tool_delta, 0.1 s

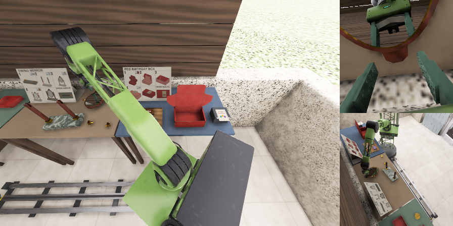R -718 690 883, -5 97 25, -98 0 -18, 66. Base. Camera 758, 0 76 65, 100 0 0

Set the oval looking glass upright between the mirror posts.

R500500505500500500500 B500500500
